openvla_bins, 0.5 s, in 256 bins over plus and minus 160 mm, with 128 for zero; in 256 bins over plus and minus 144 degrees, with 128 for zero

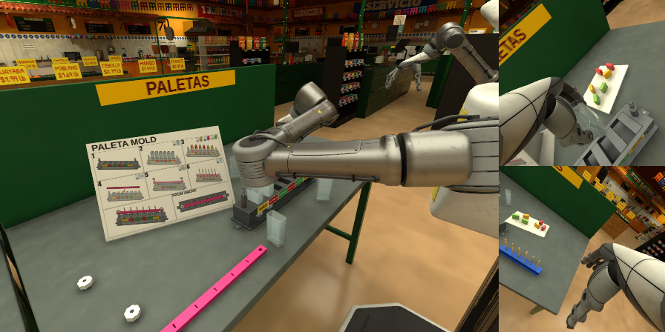R 686 -352 1097, 1 90 44, -75 -28 60, 104, tips 9 -10 133, 25 112 135, 7 113 135, -11 113 131. L 152 -79 961, 1 90 44, 52 37 -77, 49, tips 13 -17 134, 26 -82 135, 7 -82 135, -11 -46 60. Base. Camera 1328, -1 -90 -44

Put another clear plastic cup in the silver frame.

128 128 128 128 128 128 255 128 128 128 128 128 128 128 128 128 128 128 128 153 134 131 128 119 124 84 128 128 128 128 128 128 128 128 128 128 128 128 128 128 128
